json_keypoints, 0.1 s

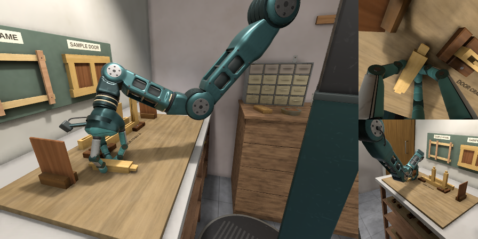R 353 407 850, 0 0 -100, 49 -87 0, 18, tips 0 -36 153, 6 4 151, -7 4 152. Base. Camera -72 597 1118, 61 -72 -32, -76 -65 -1
{"arm": {"points": [353.4, 407.1, 970.4, 344.0, 423.1, 850.4, 362.7, 390.3, 850.5], "thumb": [0.0, -36.5, 152.7], "index": [6.4, 3.7, 151.4], "middle": [-6.7, 3.9, 151.8]}, "base": [0.0, 0.0, 0.000]}

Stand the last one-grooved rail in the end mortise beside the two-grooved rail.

{"arm": {"points": [353.4, 405.7, 970.3, 345.0, 420.2, 850.2, 362.0, 390.3, 850.4], "thumb": [0.0, -15.0, 145.1], "index": [-13.4, -7.6, 137.3], "middle": [14.1, -7.8, 136.4]}}
